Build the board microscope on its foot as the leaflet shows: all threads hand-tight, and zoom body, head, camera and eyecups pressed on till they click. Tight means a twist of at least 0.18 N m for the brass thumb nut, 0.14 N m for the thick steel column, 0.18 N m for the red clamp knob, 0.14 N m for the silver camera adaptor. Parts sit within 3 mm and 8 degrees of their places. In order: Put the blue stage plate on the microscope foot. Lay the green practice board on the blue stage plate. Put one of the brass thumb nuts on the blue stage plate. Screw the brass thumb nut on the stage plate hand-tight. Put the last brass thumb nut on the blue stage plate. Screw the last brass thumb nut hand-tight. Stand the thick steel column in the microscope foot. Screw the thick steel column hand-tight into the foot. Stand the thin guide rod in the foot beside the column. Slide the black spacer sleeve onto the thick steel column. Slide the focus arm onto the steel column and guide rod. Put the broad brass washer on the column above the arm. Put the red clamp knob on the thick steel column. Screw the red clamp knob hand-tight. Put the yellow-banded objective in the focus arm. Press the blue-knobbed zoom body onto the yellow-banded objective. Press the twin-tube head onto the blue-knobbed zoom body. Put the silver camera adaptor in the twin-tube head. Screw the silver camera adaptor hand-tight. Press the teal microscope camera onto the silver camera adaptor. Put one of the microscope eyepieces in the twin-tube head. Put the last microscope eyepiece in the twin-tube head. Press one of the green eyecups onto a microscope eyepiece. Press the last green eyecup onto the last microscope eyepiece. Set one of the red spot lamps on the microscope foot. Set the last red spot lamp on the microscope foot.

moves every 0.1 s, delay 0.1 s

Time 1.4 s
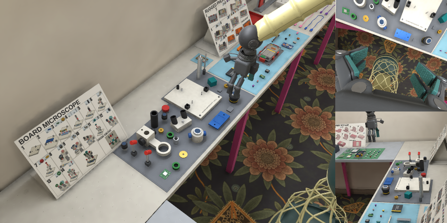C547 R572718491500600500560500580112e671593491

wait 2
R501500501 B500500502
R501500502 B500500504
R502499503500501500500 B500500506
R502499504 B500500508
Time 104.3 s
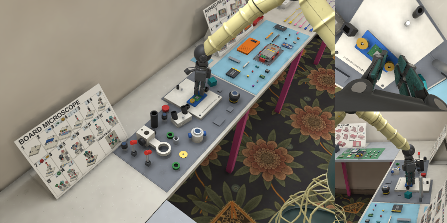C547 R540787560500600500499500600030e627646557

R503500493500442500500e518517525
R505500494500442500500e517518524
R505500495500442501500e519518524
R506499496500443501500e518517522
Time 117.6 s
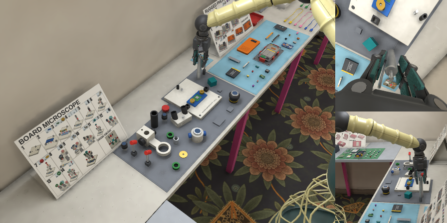C547 R543770598500600499410500544035e649660579

hold
hold
hold
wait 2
R500489499
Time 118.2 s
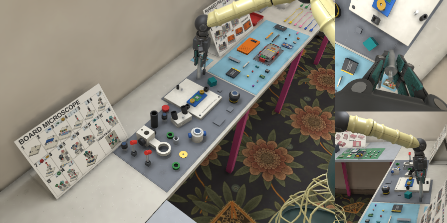C547 R543770598500600499410500544022e649660579

R499480498501499500500
R494476492501490500500
R488478484500480500500
R481482477500471500500
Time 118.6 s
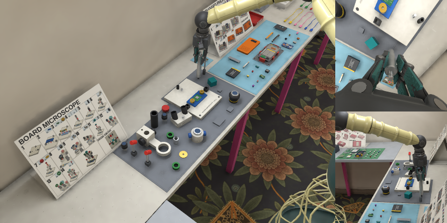C547 R541762596500600500406500534022e649657577

R478488473500464500500e487504496
R477490471500461501500
R477490470500461501500
R477490470500461500500
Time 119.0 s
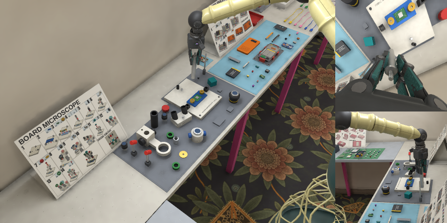C547 R531758584500600500402500481022e643658575

R477490470500461500500
R479491474500465500500e484506494
R483493479500470500500
R488497484499476500500
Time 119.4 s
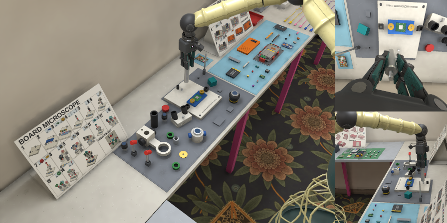C547 R522754573501600501426501432022e635660572

R491501488499482501500
R495506492500490501500
R497509495
R498508497
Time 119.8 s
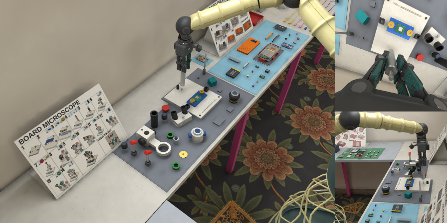C547 R518756568500600500444500417022e632662571

R500505498
R501501499
R501499500
hold
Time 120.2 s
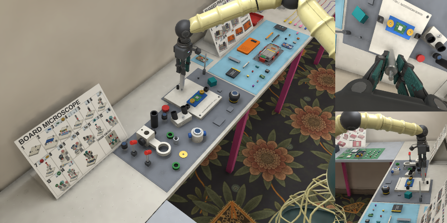C547 R518758568500600500443500418022e632662571

hold
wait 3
R500500499
R500502499
R500504499500500499500
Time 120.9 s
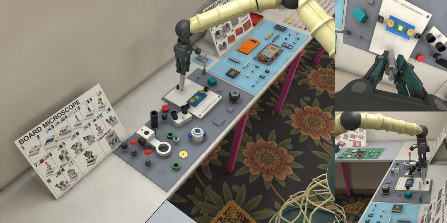C547 R518759568500600500443500418022e632663571

R500504499
R500504499
R500503499
R500503499
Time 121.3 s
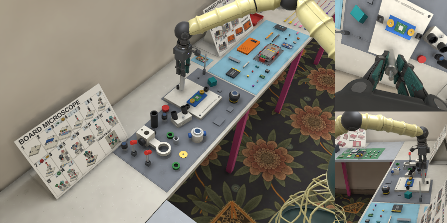C547 R518762568501600500443501418022e631664570

R500503499
R500504499
R500503499
R500498499
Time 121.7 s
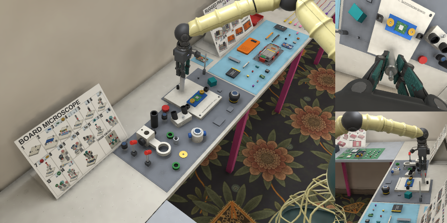C547 R518763568501600500443501418022e630664570

hold
hold
hold
hold
hold
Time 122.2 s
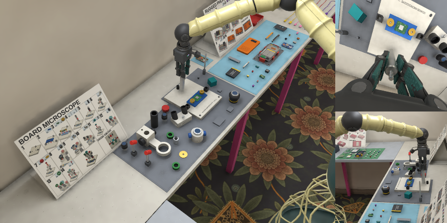C547 R518763568501600500443501418022e630664570

R500498499500522500500
R500498499500545500500
R500498499501553500500e495487490
R500498499501553500500
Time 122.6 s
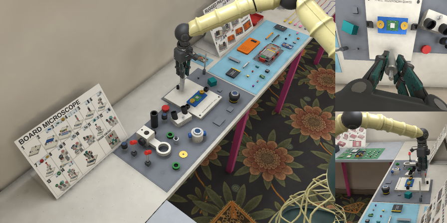C547 R518763568500600499409500458022e629661568

R500498499501554499500
R500498499501555499500
R500498499501556499500e491485485
R500498499501556499500
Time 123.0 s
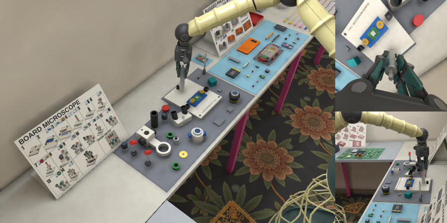C547 R518763568500600500408500538022e626654562

R500498499501556499500
R500498499501556499500
R500499499501557499500e488485479
R500499499501557499500
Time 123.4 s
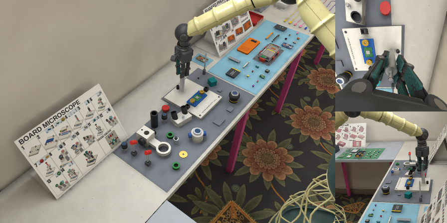C547 R518763568500600500468501595022e621647553

R501499499501558499500
R501499499501559499500
R500499499501558499500
R500499499501559499500e484489470
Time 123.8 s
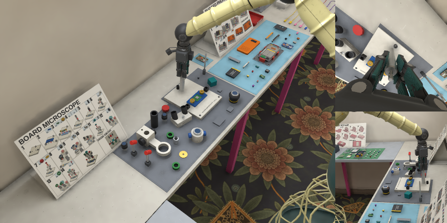C547 R518763568500600499552501585022e615641542

R500499498502559499500
R501499499502558499500
R500499499501558498500e482494468
R500499499501559498500
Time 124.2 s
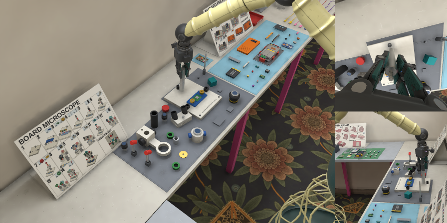C547 R518763568500600499599500513022e608637528

R500499499501559499500
R500499498501559499500
R500499499501558499500
R501499499501558499500e482505468
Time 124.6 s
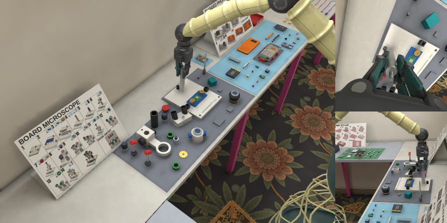C547 R518763568500600499572499431022e600637514

R500498499501549499500
R500498499501527499500
hold
hold
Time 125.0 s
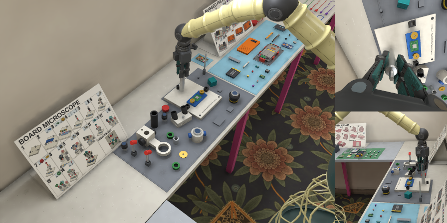C547 R518763568501600500534499406022e596639506

R501498499500500500514
R500499499500496500507
R500499499500477500500
R501501500500457500500
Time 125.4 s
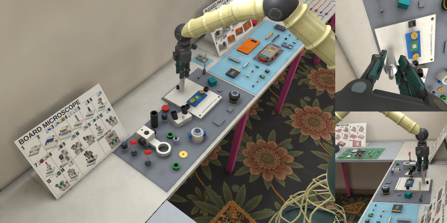C547 R517763567501600500548500412029e597638508

R501501501499447500500
R500500500499445500500e519496534
R500499499499445501500
R500499499499445501500
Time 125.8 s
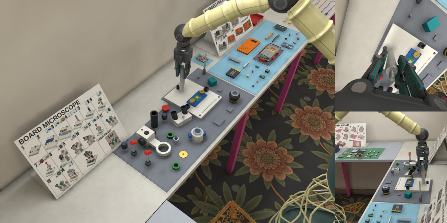C547 R518763568501600500596499474029e604637522

R500499500499445501500
R500499500499445500500
R501499499500445500500
R500500499500446501500e517508530
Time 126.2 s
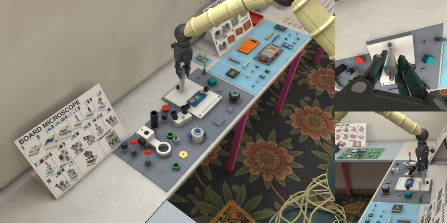C547 R518763568501600500584499554029e611638534

R500500499499446501500
R500500500499445500500
R500500500499445500500
R500499499499446500500
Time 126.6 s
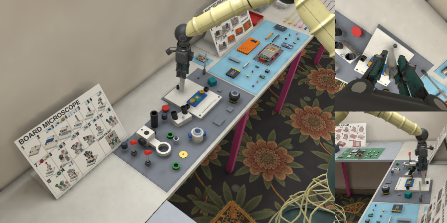C547 R518764568501600500517500599029e617643546

R501499499499445501500e514515526
R500500499499445501500
R500500500500445501500
R500500500500445501500e511516521
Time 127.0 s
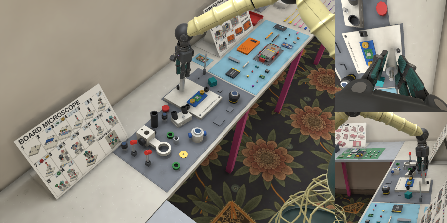C547 R518764568500600500438500579029e623649556

R500499499500446500500
R500499499499446500500
R500500499499445500500e509518517
R500500500500445501500
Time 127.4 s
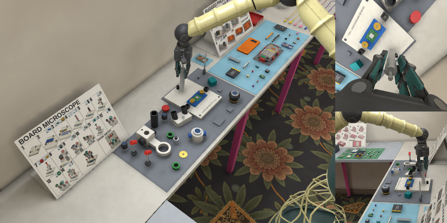C547 R518764568501600500400501508029e627657564

R501500500500445501500
R500499499499449500500e506515512
R500499498499468500500
R500500499500489500500
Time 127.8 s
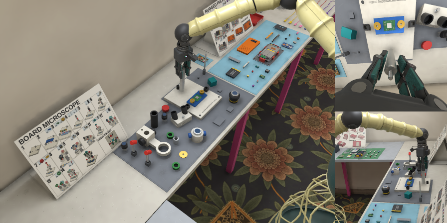C547 R518764568501600500418500443029e629662569

hold
hold
R500500500500523500487
R501500500500545500500
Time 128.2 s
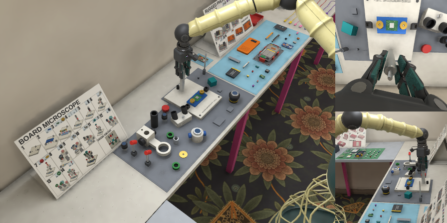C547 R518764568501600500412500453029e629661568

R500499499500553500500e495486489
R500498498501553499500
R500498499501554499500e492485486
R500498499501555499500
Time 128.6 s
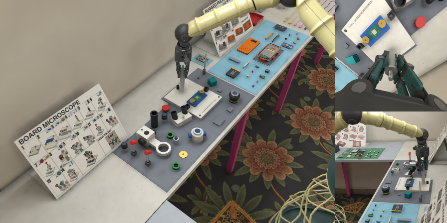C547 R518764568501600500405501531022e626655562

R500499499501556500490
R500499499501556500500
R500499499501556499500e490485480
R500498499501557499500
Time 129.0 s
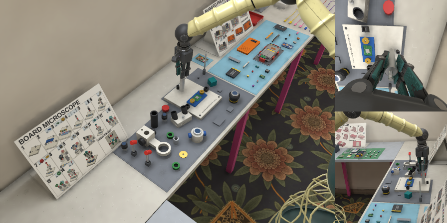C547 R518764568500600500460501592022e622648554

R500498499501558499500
R500499499501559499500
R500499499501559499500e485487473
R500499499502558499500
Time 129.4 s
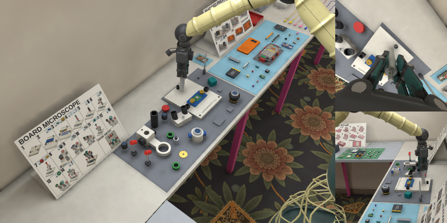C547 R518764568500600499546501589022e616642544

R500499499502558499500
R500498499502558499500
R500498499501559499500e482493468
R500499499501559499500
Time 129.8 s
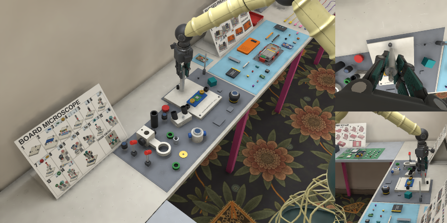C547 R518764568500600499598500521022e609638530

R500498499501559499500
R500498499501558498500e481499466
R500498499501558498500
R500498499501558499500
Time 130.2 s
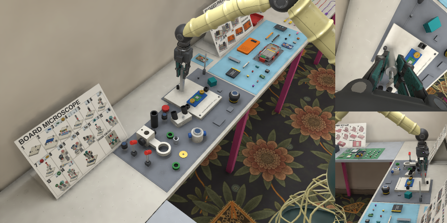C547 R518764568500600499578499438022e601637516

R500498499501559499500
R500498499501559499500e482507468
R500498499502558499500
R500498499502558499500
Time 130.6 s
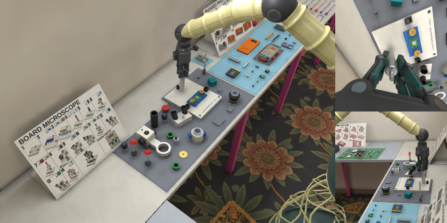C547 R518764568500600499501499400022e593640502

R500498499501548499500
R500498499501525499500
hold
R500498499501500500500
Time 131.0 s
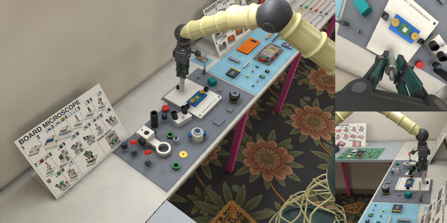C547 R518764568501600499458499409022e589643495

hold
hold
R500499499500500500500
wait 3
R500499499500499500515
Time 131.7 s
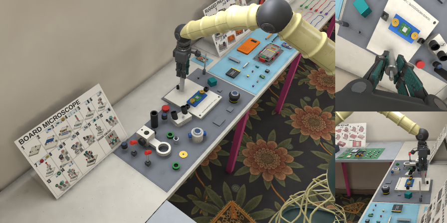C547 R518764568501600499457500410022e589643495

R500498499501495500507
R501499499500475500500
R501500500499454500500
R501500501499444501500
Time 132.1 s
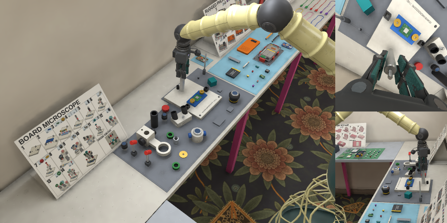C547 R518763567501600500481500402029e592641500

R500500500499443501500
R500499499500443500500
R500499499500443500500
R500500499499443500500e519496535
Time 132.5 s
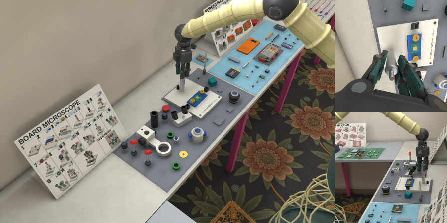C547 R518763567501600500563500422029e599637512

R500499500499443501500
R500499501499443501500
R501499499499443500500
R500499499499443500500
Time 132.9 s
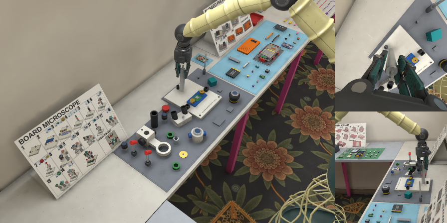C547 R518764568501600500600499497029e607637527

R500500500499443500500
R500500500499443501500e518508533
R500500499499443501500
R500499499499443501500
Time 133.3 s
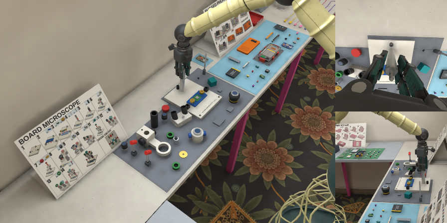C547 R518764568501600500567500574029e614640540

R500499499500443500500
R500499499500443500500e515515528
R500500499499443500500
R501500500499443501500
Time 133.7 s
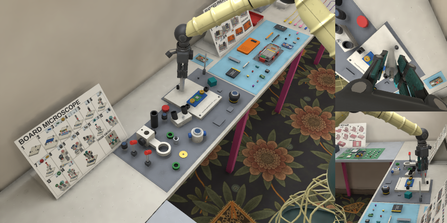C547 R518764567501600500487500599029e620646552

R500500500499443501500
R500499499499443500500
R500500499500443500500e510518520
R500500499500444501500
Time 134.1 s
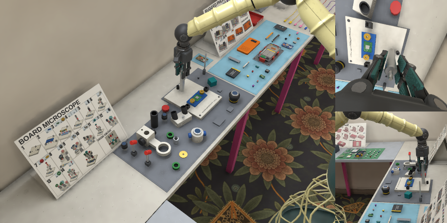C547 R518764568501600500416501555029e625653561

R501500500499445501500
R500499499499445500500
R500500499499447500500e507516513
R500500499500464500500
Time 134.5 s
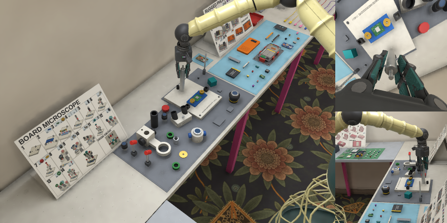C547 R518764568501600500403501475029e628660567

R500500500500486501500
hold
R500499498500500500500
R500499499500502500487
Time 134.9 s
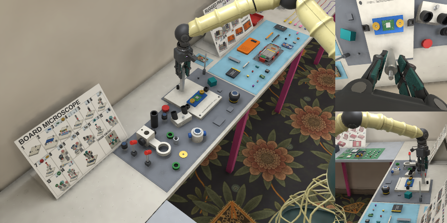C547 R518764568500600500411500454029e629661568

R500500500500518500500
R500500499500539500500e496490492
R500500499501552499500
R500500499501555499500e492485486
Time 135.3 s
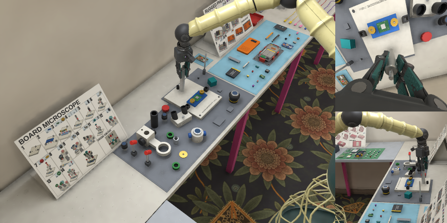C547 R518764568500600500400500491022e627657564

R500500499501555500500
R500500499500556500490
R500500499500557499500
R500500499501558499500e488485479
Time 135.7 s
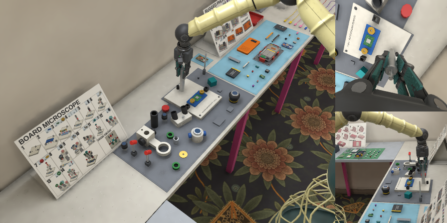C547 R518764568500600499427500568022e623650557

R500500499501559499500
R500500499501559499500
R500500499501558499500
R500500499501558499500e485487473
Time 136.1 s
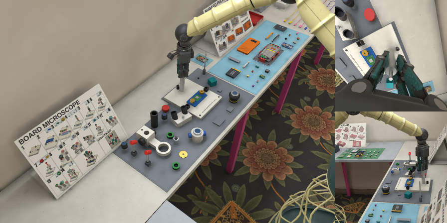C547 R518764568500600499507501600022e618643547

R500500499501558499500
R500500499501559499500
R500500499501559498500
R500500499501558498500e482492468
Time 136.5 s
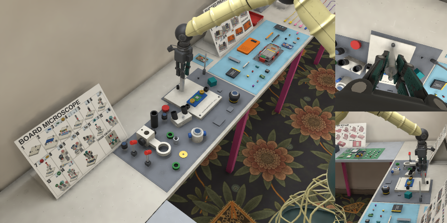C547 R518764568500600499581501558022e611639534

R500499499502558498500
R500499499502558499500
R500499499501559499500e482499467
R500499499501559499500
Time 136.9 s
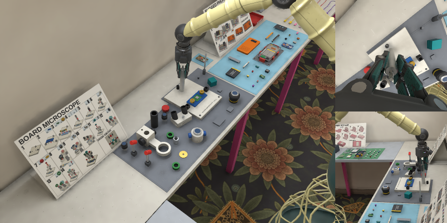C547 R518764568500600500597500474022e603637521

R500499500501559499500
R500499499501558499500
R500499499501558499500e482507469
R500499500501558499500
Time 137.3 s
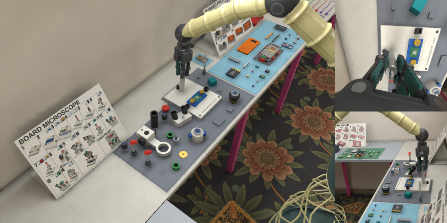C547 R518764568500600499540499409022e596639507

R500499500501558499500
R500499500502558499500
R500499500502547499500
R500499500501525499500
